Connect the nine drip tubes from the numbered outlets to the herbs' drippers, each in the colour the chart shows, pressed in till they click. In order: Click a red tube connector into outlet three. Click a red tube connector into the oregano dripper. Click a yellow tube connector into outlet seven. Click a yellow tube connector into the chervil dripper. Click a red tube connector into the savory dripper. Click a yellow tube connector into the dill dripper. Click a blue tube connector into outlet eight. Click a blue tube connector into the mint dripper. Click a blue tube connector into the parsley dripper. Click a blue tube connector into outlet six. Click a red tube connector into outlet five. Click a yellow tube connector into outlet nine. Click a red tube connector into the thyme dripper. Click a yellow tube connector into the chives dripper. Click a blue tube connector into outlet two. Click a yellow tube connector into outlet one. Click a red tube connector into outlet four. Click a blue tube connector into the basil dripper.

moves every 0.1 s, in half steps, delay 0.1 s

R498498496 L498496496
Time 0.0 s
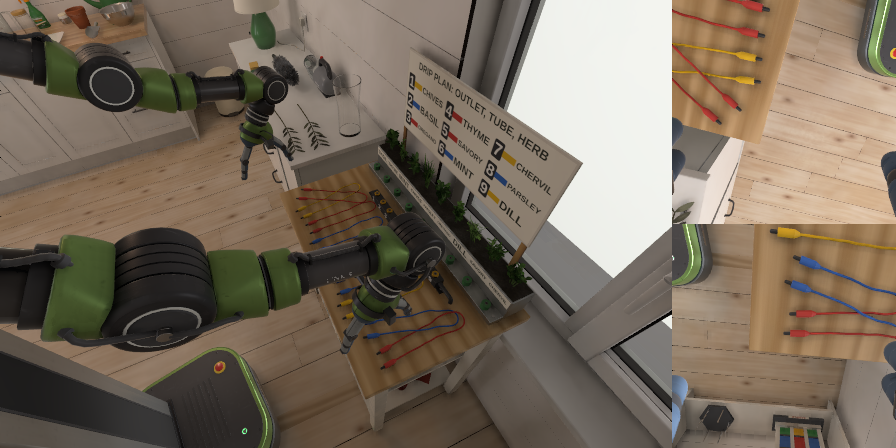C550 R509660313500600500583500556126t500425646i512574647m488574647e450574290 L436654438500600500417500444126t500575645i512426647m488426647e387565399

L498496496
hold
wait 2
R497498499
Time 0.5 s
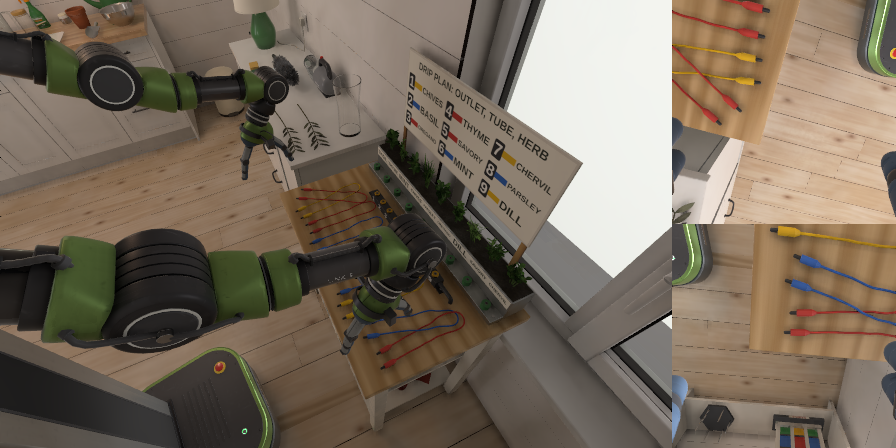C550 R509660313500600500583500556126t500425646i512574647m488574647e450574290 L437654438500600500417500444126t500575645i512426647m488426647e387564399

hold
hold
hold
hold
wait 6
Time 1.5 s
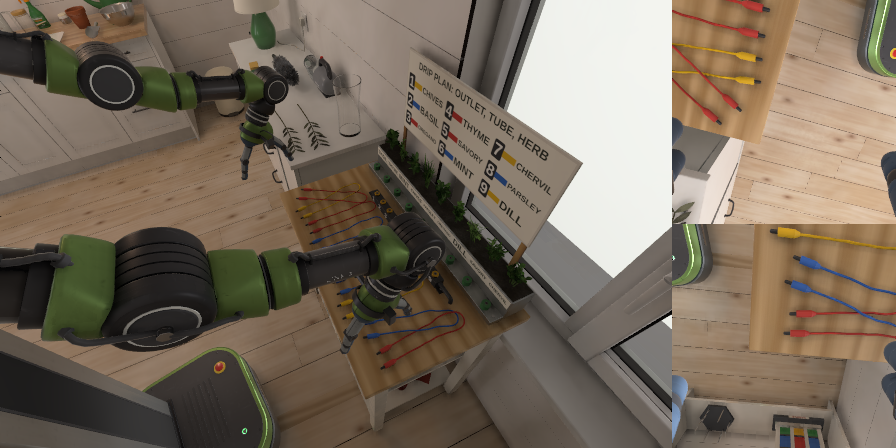C550 R509660313500600500583500556126t500425646i512574647m488574647e450574290 L436654438500600500417500444126t500575645i512426647m488426647e387564400

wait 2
R495502498502498499500t500501500i500499500m500499500 L494502494502502499500t500499500i500501500m500501500
R478520501504492495500t500509500i500491500m500491500 L489524483503508494500t500491500i500509500m500509500
R455540506509484491500t500512500i500488500m500488500 L480552467504516486500t500488500i500512500m500512500
R421558505512474485500t500511499i500489499m500489499 L464576444508526480500t500489500i500511500m500511500
R396560505517466480500t500510499i500490499m500490499 L447582426510534477500t500489500i500511500m500511500
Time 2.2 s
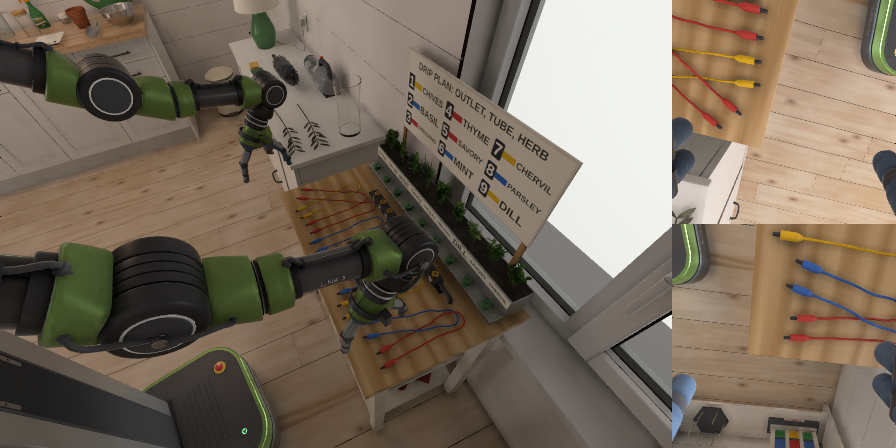C550 R505664314503600503580496560111t500435646i512563647m488563647e440583287 L435660435504600501414504449112t500565646i512436647m488436647e380576393

R376550496518462479500t500511500i500489500m500489500 L425574410513538473500t500489500i500511500m500511500
R365534488518460479500t500512500i500488500m500488500 L410556403513540473500t500489500i500511500m500511500
R361514476517462480500t500512500i500487499m500487499 L399532399514538475500t500489500i500511500m500511500
R362496469515462481500t500512495i500488494m500488494 L395510400513538477500t500489497i500511496m500511496
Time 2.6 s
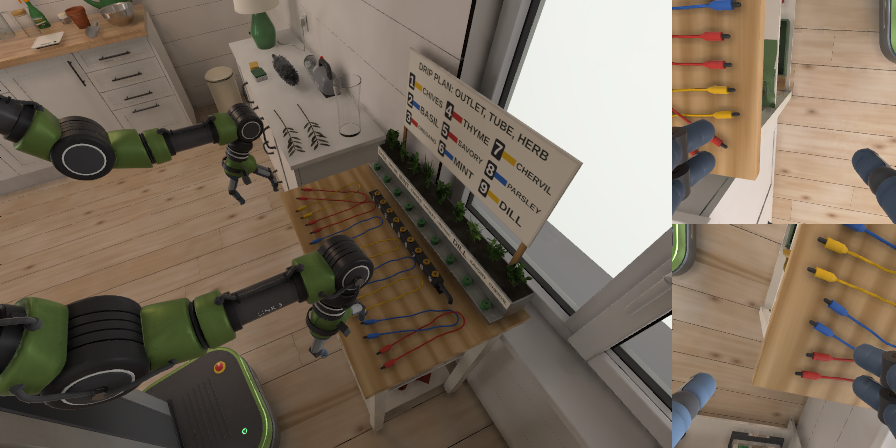C550 R488672315512598513566482573088t500447646i512552647m488552647e418596279 L425671423518598505408519467089t500553646i512448647m488448647e361593378

R369476465513464482500t500512489i500487488m500487488 L392488403515536481500t500489492i500511491m500511491
R374462463513466482500t500513485i500488486m500488486 L392470408513534482500t500488486i500513485m500513485
R381450459511468483500t500512489i500489490m500489490 L393454414514532484500t500488487i500511488m500511488
R386440456509470484500t500511494i500490495m500490495 L393442418512530485500t500489492i500511493m500511493
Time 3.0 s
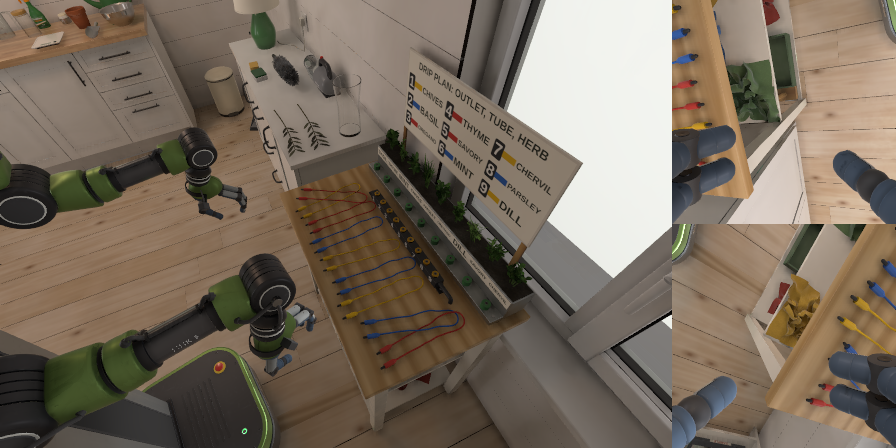C550 R465669310519595524546470584054t500463635i512534635m488534635e391603264 L407671406531595507406532489058t500539638i512464638m488464638e333603359

R394430454508470485500t500510498i500490499m500490499 L396430424511528487500t500490496i500510497m500510497
R400424456508472485500t500512500i500489500m500489500 L399422429512528489500t500491498i500511499m500511499
R407418457509474486500t500505498i500496499m500496499 L405412435512526489500t500497498i500502499m500502499
R413414456507474487500t500502500i500497500m500497500 L409408439511526490500t500491496i500505498m500505498
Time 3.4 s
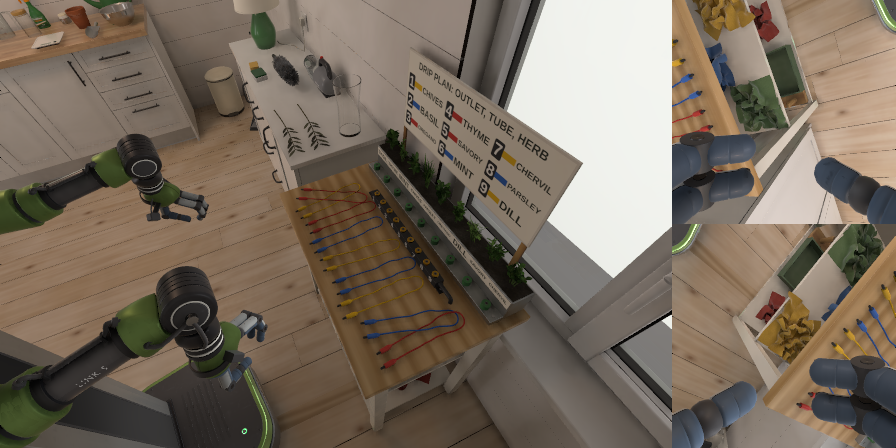C550 R444656302523591534525461589025t500479630i512520631m488520631e365599245 L387658391541591508409540511029t500524629i512478631m488478631e303599341

R421412458507476487500t500504498i500497499m500497499 L416406445511524490500t500496500i500505500m500505500
R429414460505478488500t500511495i500492497m500492497 L425408452510520493500i500504501m500504501
R444422466504482491500t500502499i500498499m500498499 L436414461510518493500t500500501i500501500m500501500
R455434472502486492500t500505498i500495498m500495498 L450426470509514495500t500491496i500506497m500506497
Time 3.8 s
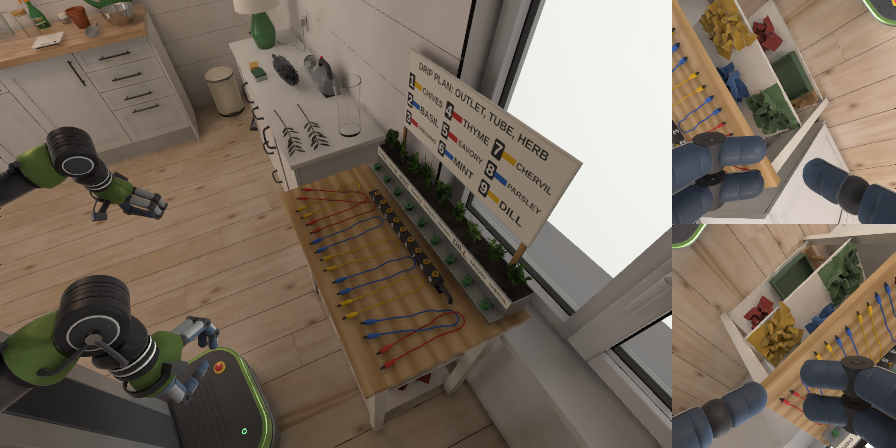C550 R432643295524588540511457590016t500484627i512517630m488517630e354593235 L374644383547588507413544524021t500520628i512482630m488482630e288593334

R473458483502490495500t500496504i500502502m500502502 L470452482505510497500t500499500i500502500m500502500
Rt500497503 L486478491t500495498i500505499m500505499
Lt500503503i500498502m500498502
hold
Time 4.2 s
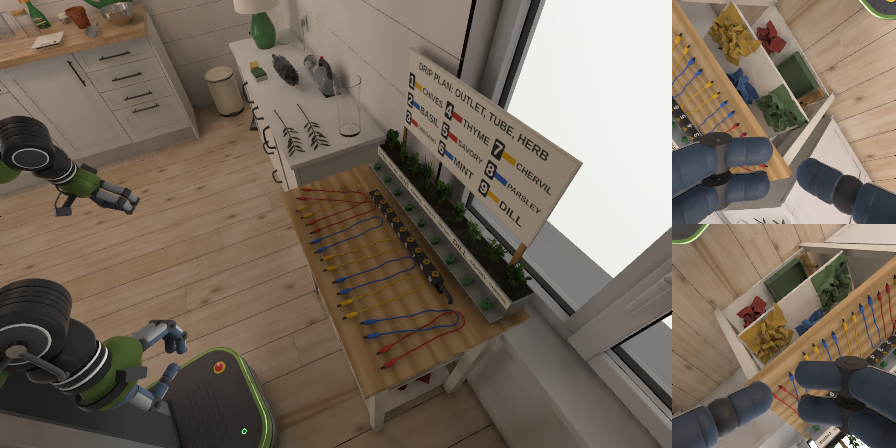C550 R426634292525587543503455589015t500484629i512516630m488516630e347587229 L367634379549587507416545532014t500516627i512485629m488485629e279587330

R503500501t500499500
hold
hold
hold
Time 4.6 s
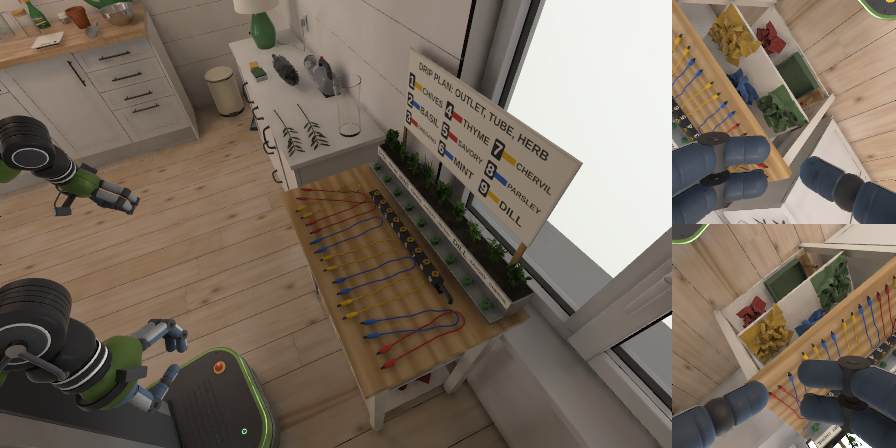C550 R426634292525587543503455589018t500482629i512516631m488517631e347587229 L367634379549587507416545532018t500518629i512483631m488483631e279587330

B506502498
B516504494
B528508490
B538511486
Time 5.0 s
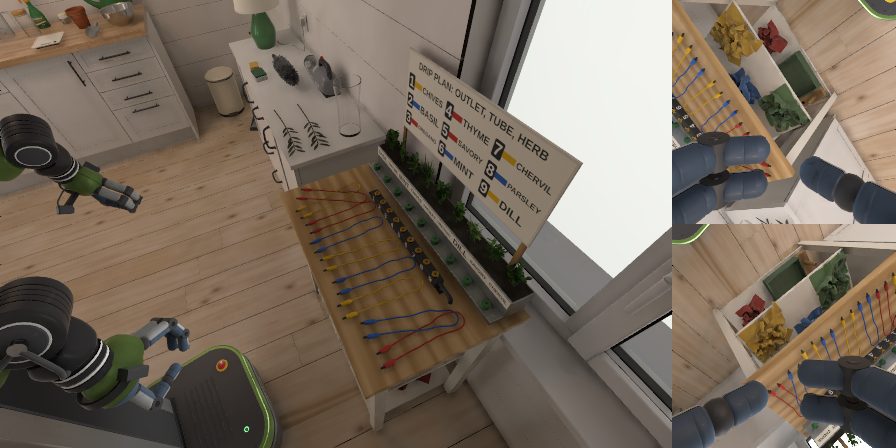C550 R429634294526587543504455589018t500482629i512517631m488517631e351588234 L372634382550587507417545533018t500518630i512483631m488483631e285587335

B548514483
B555516481
B560518479
B563517476
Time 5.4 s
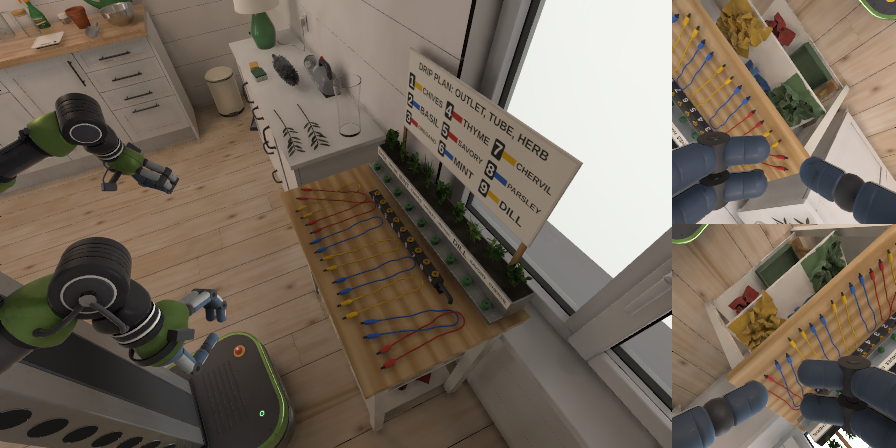C550 R442633306528587541508455589018t500482629i512517631m488517631e360589247 L389634397550587504419545537018t500518630i512483631m488483631e298588351

B564516474
B563516474
B560516476
B554513479
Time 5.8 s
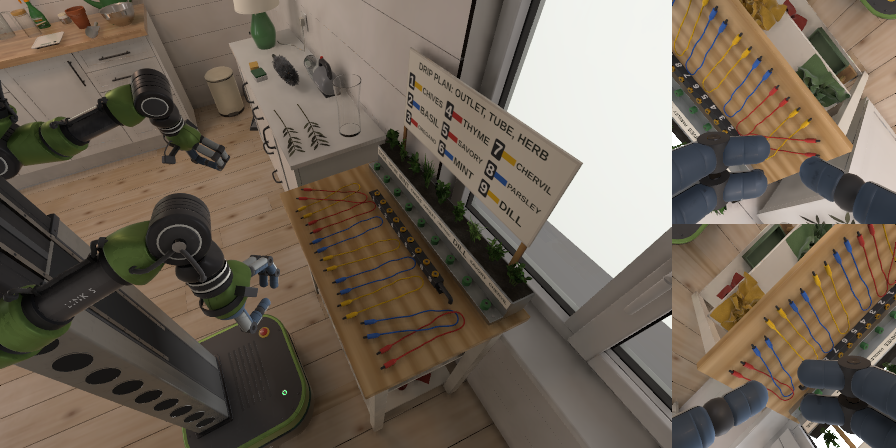C550 R463634322530587538515456588018t500482629i512517631m488517631e372587270 L417634416549587500421545542018t500518630i512483631m488483631e319588379

B546511482
R499502485 L500498482 B537508486
R503502489 L501500486 B527506490
B515503494
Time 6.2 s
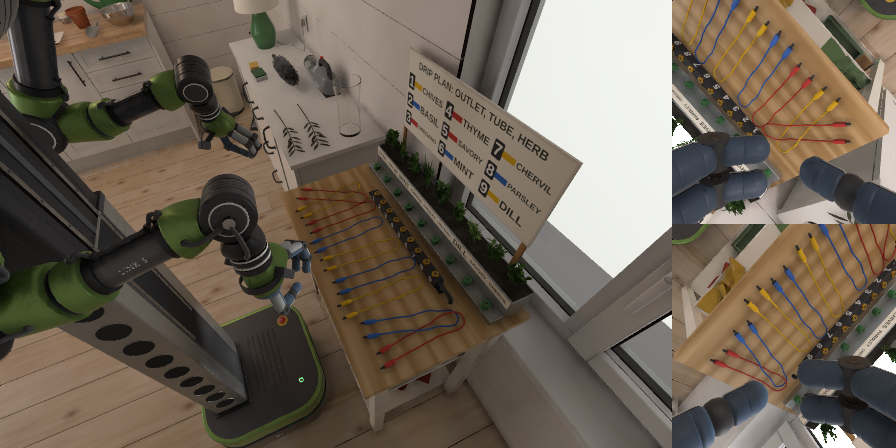C550 R477634329533587537520456587018t500482629i512517631m488517631e384587286 L436634425549587498424544547018t500518630i512483631m488483631e339587399

R501500493
L495500491
hold
R502502495
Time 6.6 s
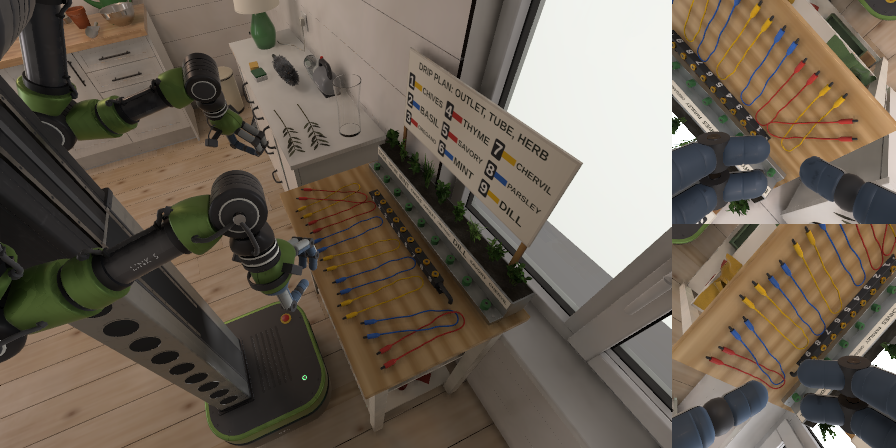C550 R477634328533587537520455587018t500482629i512517631m488517631e386587286 L437634425550587497424545547018t500518630i512483631m488483631e340587399

hold
L510504497
hold
hold
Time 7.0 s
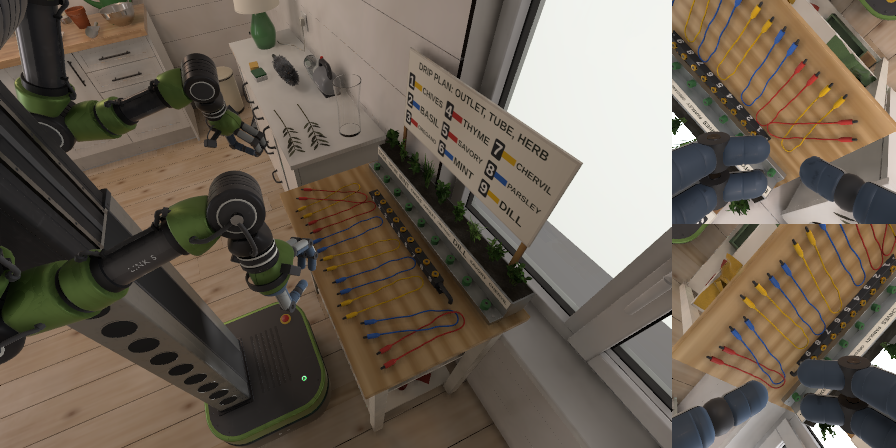C550 R478634329533587537520455587018t500482629i512517631m488517631e386587286 L437634425549587497424545547018t500518630i512483631m488483631e341587399

L501500493
hold
hold
hold
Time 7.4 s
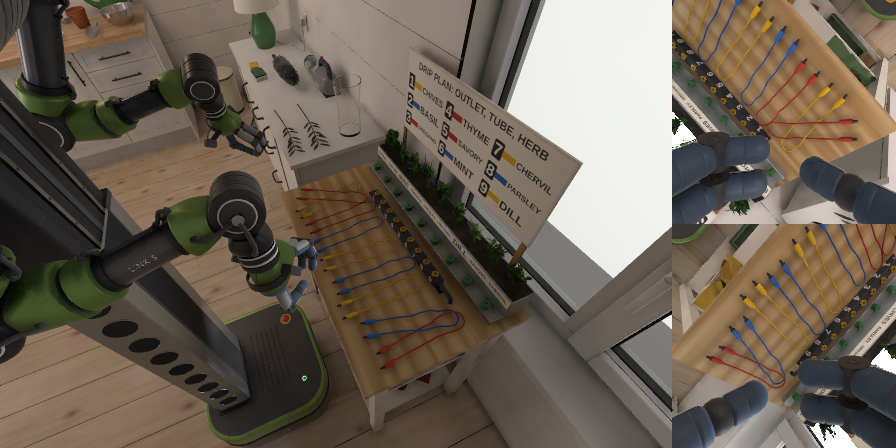C550 R478634329533587537520455587018t500482629i512517631m488517631e386587286 L437634425550587497424545547018t500518630i512483631m488483631e341587399

hold
R506508494 L506506494
R504516495e518514470 L503514494e504510464
R503526494e518526470 L503526494e504522464
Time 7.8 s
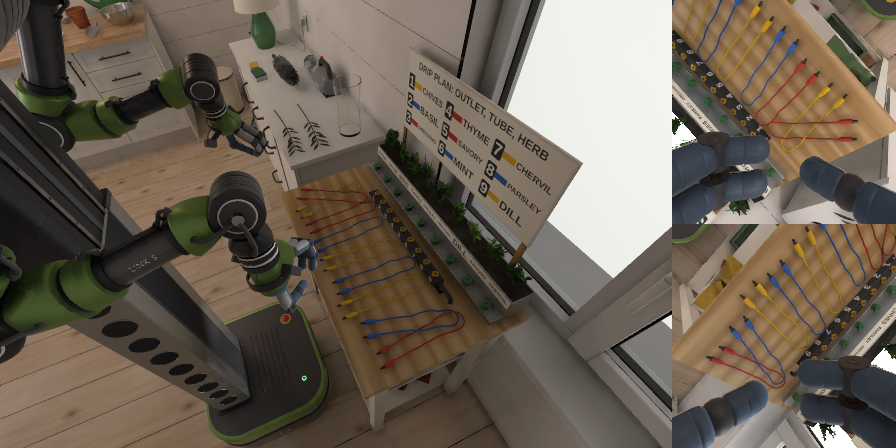C550 R478634329533587537520455587018t500482629i512517631m488517631e386587286 L437634426549587497424545547018t500518630i512483631m488483631e341587399

R503538494e518540470 L502538492e504536464
R503548494e518548470 L503548494e505544466
R504560495e517552468 L503558494e504548464
R504568495e517554468 L503566494e504550464
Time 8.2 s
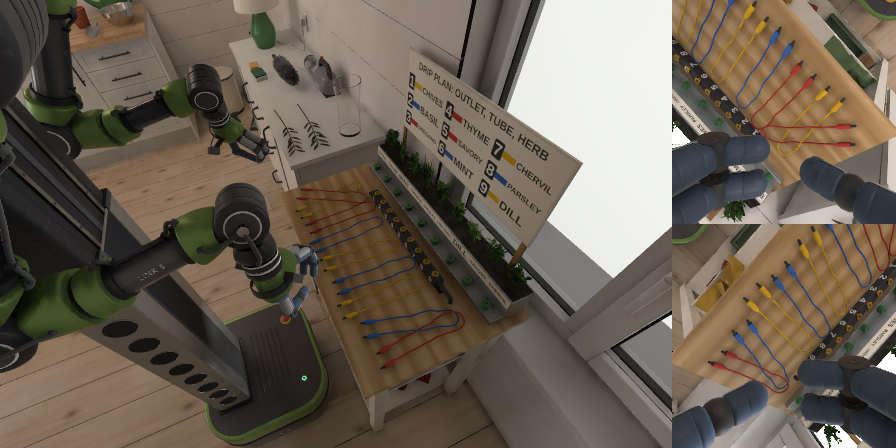C550 R478642329533587537520455587018t500482629i512517631m488517631e386594286 L437642426550587497424545547018t500518630i512483631m488483631e340595399

R504564495e518554470 L503562494e504550464
R504558495e518554470 L503558494e505550466
R504554495e518554470 L504554495e505550466
R504556495e516554471 L503556494e505550466
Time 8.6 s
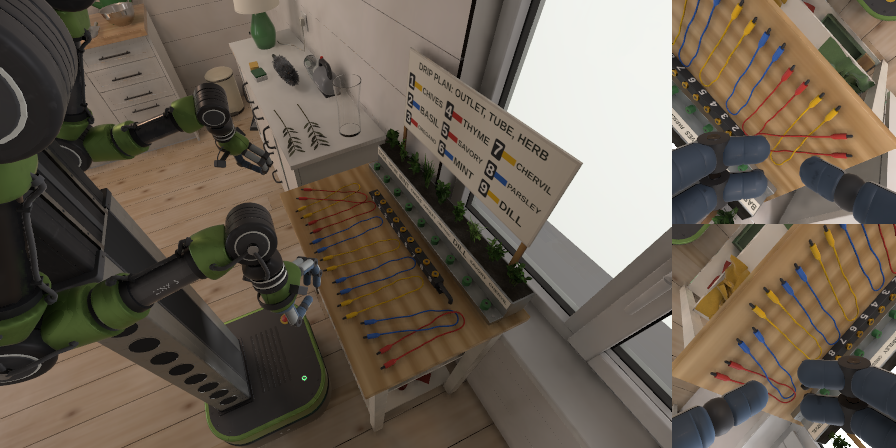C550 R478651329533587537520455587018t500482629i512517631m488517631e386601286 L437651425549587497424545547018t500518630i512483631m488483631e340601399

R503554494e517554473 L503554494e505550466
R503556494e517554473 L503554494e505550466
R503554494e517554473 L504552495e506550468
R504556495e517554473 L504554495e506550468
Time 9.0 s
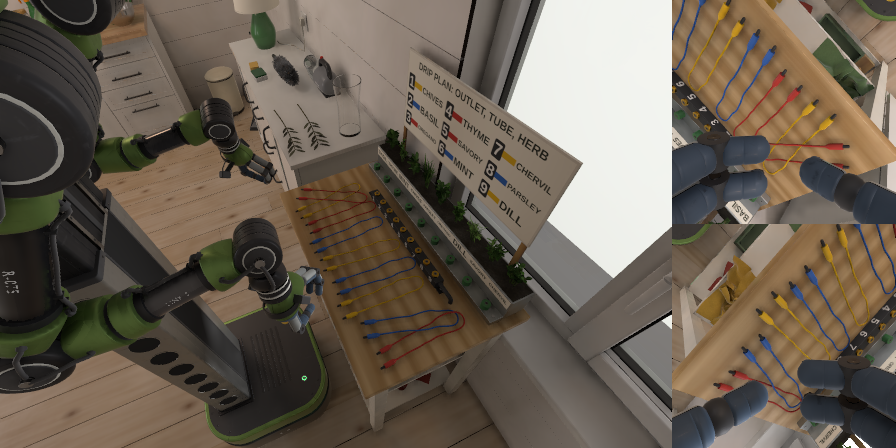C550 R478660329533587537520455587018t500482629i512517631m488517631e386610286 L437660425550587497424545547018t500518630i512483631m488483631e340610399

R504554495e517554473 L504552495e506550468
R504556495e517554473 L503554494e504550469
R504554495e517554473 L503552494e504550469
R504554495e517554473 L502554495e504550469
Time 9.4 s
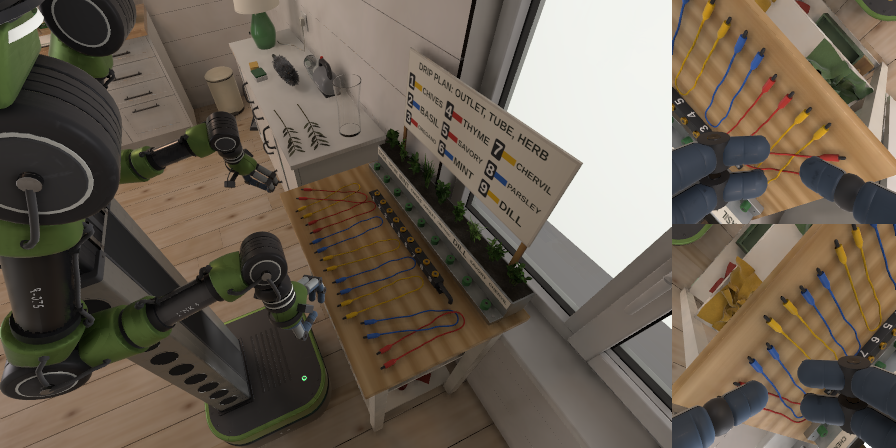C550 R478669329533587537520455587018t500482629i512517631m488517631e386619286 L437669426550587497424545547018t500518630i512483631m488483631e340619398

R504554495e517554473 L502554495e504550469
R504554495e517554473 L502554495e504550469
R504556495e515554474 L503554494e505550470
R503554496e515554474 L504554495e505550470
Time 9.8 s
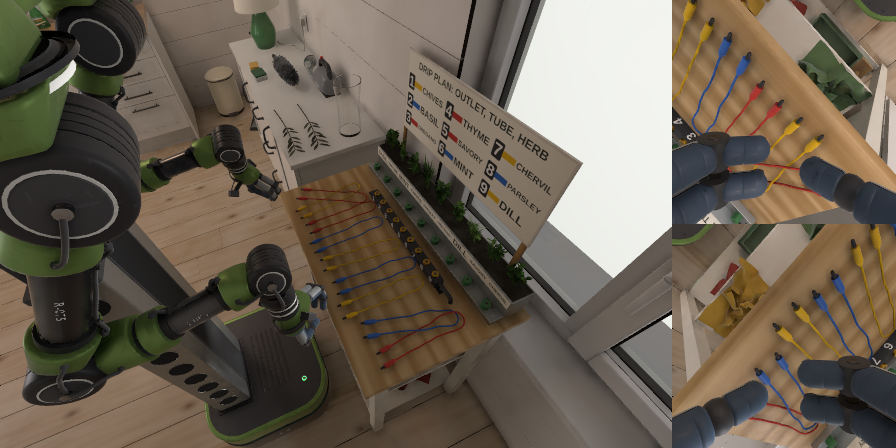C550 R478677329533587537520455587018t500482629i512517631m488517631e386628285 L437678426549587497424545547018t500518630i512483631m488483631e340628398

R503554496e515554474 L504552495e505550470
R502554495e515554474 L504552495e505550470
R503552494e515554474 L503550494e505550470
R503548494e516554475 L502546495e505550470
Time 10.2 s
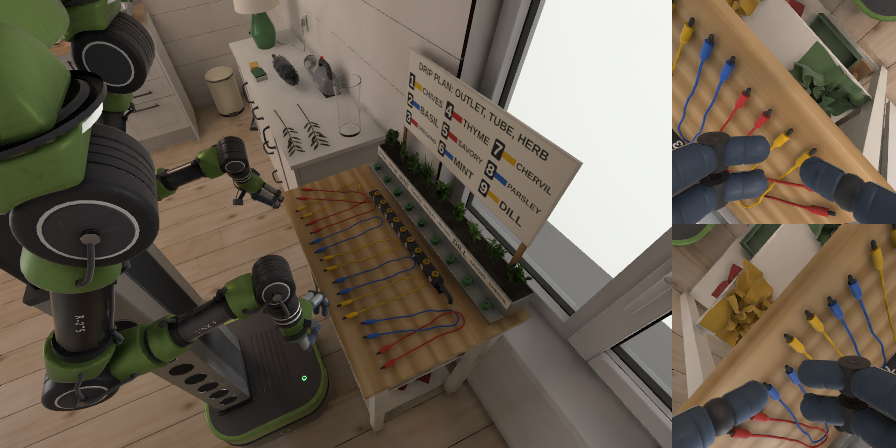C550 R478686329533587537520455587018t500482629i512517631m488517631e386637285 L437686426550587497424545547018t500518630i512483631m488483631e340637398

R504538495e516552475 L502538495e505548470
R504528495e516538475 L502526495e505534470
hold
L504506495
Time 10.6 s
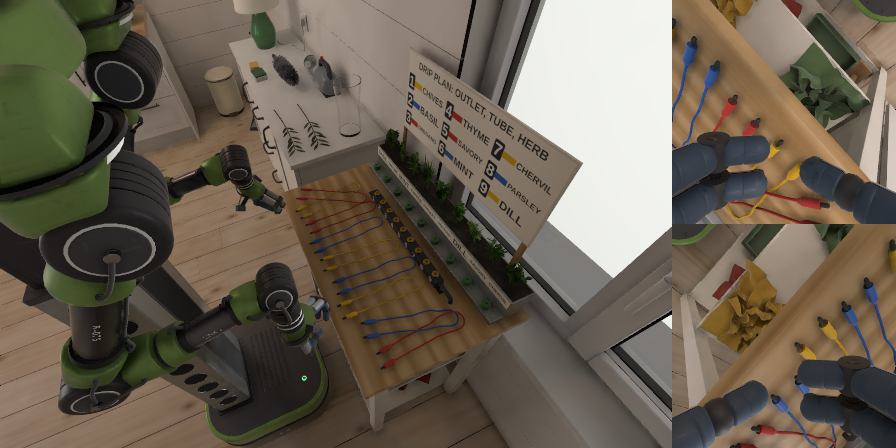C550 R478692329533587537520455587018t500482629i512517631m488517631e386645285 L437692426550587497424545547018t500518630i512483631m488483631e340645398

hold
hold
hold
L510504497495484496500
L516504501493468490500
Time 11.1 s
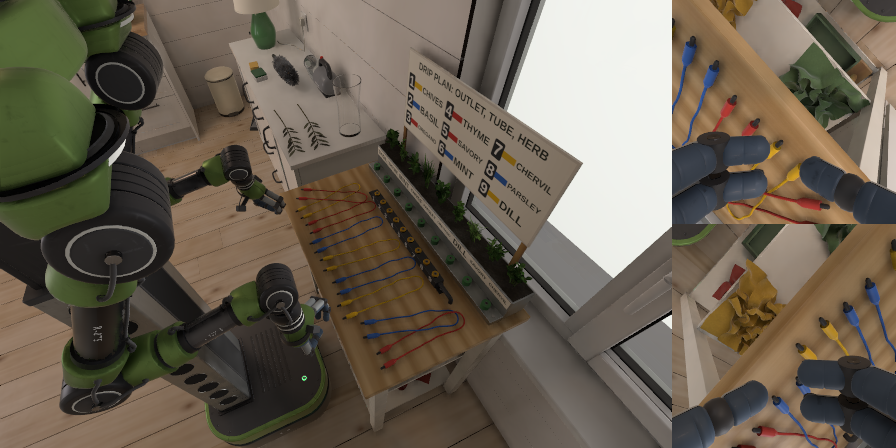C550 R478692329533587537520455587018t500482629i512517631m488517631e386646285 L437692426550587497424545547018t500518630i512483631m488483631e341646398

L524504503485448485500
L530504505482438483500
L535504506479430482500
L538502507479428482500
